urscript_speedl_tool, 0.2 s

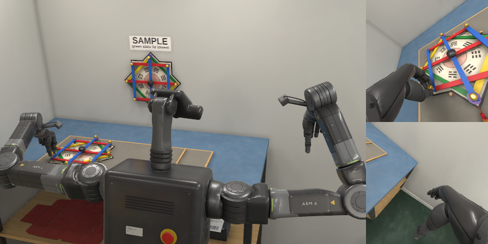R 396 575 1158, 0 100 0, 28 0 96, 96, tips 15 -12 123, 21 106 124, 4 106 125, -13 107 122, -28 104 102. L -608 794 1551, 0 100 0, -3 0 -100, 6, tips 15 -35 125, 24 -57 125, 6 -54 125, -10 -41 59, -22 -41 54. Base. Camera 853, -1 39 92, 100 3 0

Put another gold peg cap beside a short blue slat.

speedl(in_tool([0.000, 0.000, 0.000, 0.00, 0.00, 0.00]), a=5) # right
rq_move(0) # right
set_thumb([0.000, 0.000, 0.000]) # right
set_index([0.000, 0.000, 0.000]) # right
set_middle([0.000, 0.000, 0.000]) # right
set_ring([0.000, 0.000, 0.000]) # right
set_little([0.000, 0.000, 0.000]) # right
speedl(in_tool([0.000, 0.002, 0.015, 0.00, 0.00, 0.00]), a=5) # left
rq_move(255) # left
set_thumb([0.000, 0.000, 0.000]) # left
set_index([0.000, 0.000, 0.000]) # left
set_middle([0.000, 0.000, 0.000]) # left
set_ring([0.000, 0.000, 0.000]) # left
set_little([0.000, 0.000, 0.000]) # left
set_base([0.000, 0.000, 0.00])
